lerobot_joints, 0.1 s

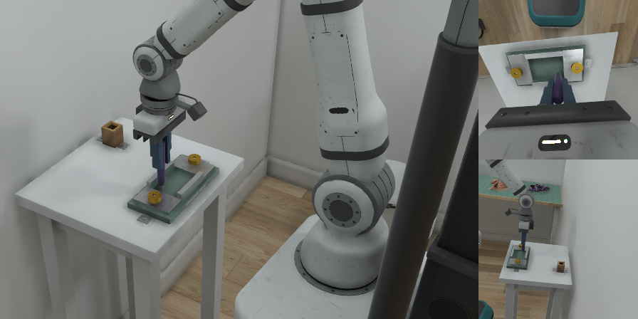R joints -5 11 127 -1 42 0, 448 32 89, 0 -2 -100, -10 99 -2, 15. Torso joints 404. Base. Camera -211 815 803, 43 -70 -57, -83 -55 5
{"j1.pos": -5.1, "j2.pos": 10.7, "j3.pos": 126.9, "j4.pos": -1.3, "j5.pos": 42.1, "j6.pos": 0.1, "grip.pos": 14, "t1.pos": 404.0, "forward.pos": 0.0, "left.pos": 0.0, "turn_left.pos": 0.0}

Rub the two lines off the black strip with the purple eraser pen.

{"j1.pos": -2.6, "j2.pos": 11.3, "j3.pos": 126.6, "j4.pos": 0.1, "j5.pos": 42.0, "j6.pos": -3.4, "grip.pos": 0, "t1.pos": 403.8, "forward.pos": 0.1, "left.pos": 0.0, "turn_left.pos": 0.0}
